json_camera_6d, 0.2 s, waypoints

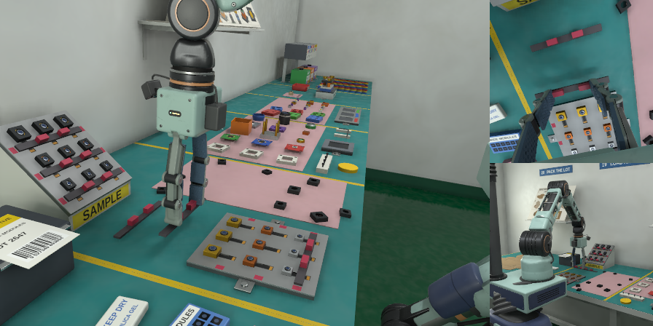R -94 62 602, -10 94 34, 32 -29 90, 68. Base. Camera 330, 8 -94 -34
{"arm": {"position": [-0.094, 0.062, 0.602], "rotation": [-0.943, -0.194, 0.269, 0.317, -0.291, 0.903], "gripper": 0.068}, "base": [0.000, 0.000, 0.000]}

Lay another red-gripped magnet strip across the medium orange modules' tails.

{"arm": {"position": [-0.041, 0.075, 0.587], "rotation": [-0.941, -0.187, 0.281, 0.326, -0.293, 0.899], "gripper": 0.067}, "base": [0.000, 0.000, 0.000]}
